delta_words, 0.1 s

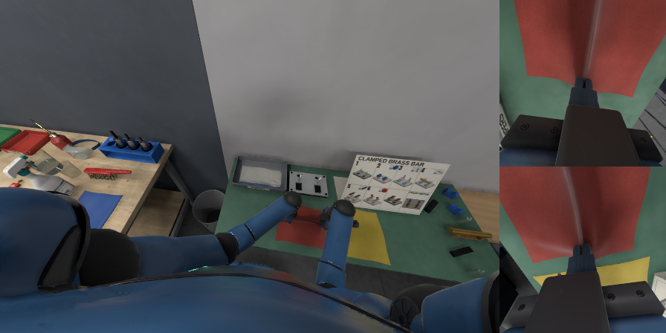R 367 848 247, 0 100 2, 19 -2 98, 2. L 174 849 283, 1 100 1, -19 1 -98, 2. Base. Head 9 54. Camera 1731, 0 81 58, 100 0 0

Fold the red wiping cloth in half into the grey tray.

R right 1 up 19 tipaway 0 close 2 L up 19 tipaway 0 close 2 B500500500
